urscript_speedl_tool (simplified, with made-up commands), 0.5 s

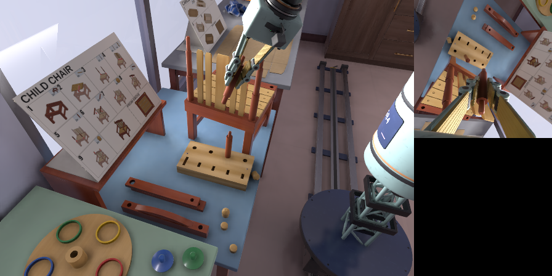R 87 418 694, -36 91 19, -93 -35 -7, 22. Base. Camera 819, 0 70 72, 100 0 0

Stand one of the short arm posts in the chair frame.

speedl(in_tool([-0.171, 0.103, -0.131, -0.22, 0.01, 0.23]), a=5)
rq_move(238)
set_base([0.000, 0.000, 0.000])
